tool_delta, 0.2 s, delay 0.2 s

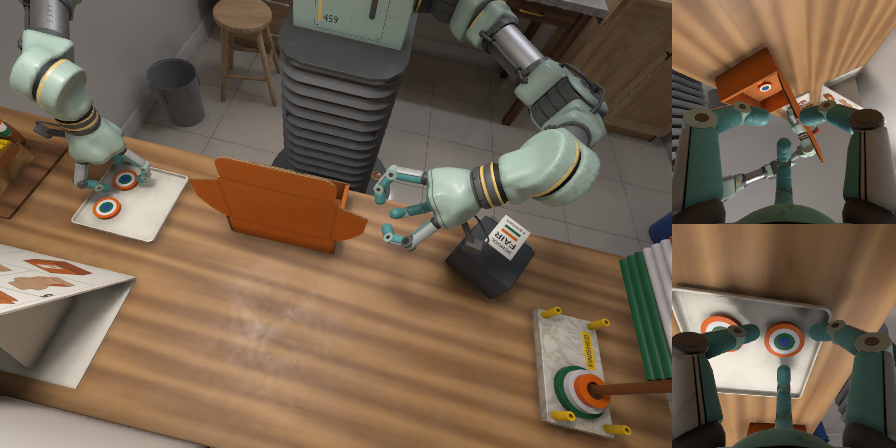R -392 609 431, 0 100 0, 58 0 82, 61, tips 0 -38 140, 34 20 140, -34 19 140. L 128 456 277, -72 69 9, -12 0 -99, 38, tips 0 27 132, 23 -13 133, -24 -13 133. Base. Camera 633, 9 87 49, 99 -11 0

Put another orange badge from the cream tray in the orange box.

R499500518500500495500t500500500i500500501m500500500 L500500500500500500501t500500500i500500500m500501500 B500500500
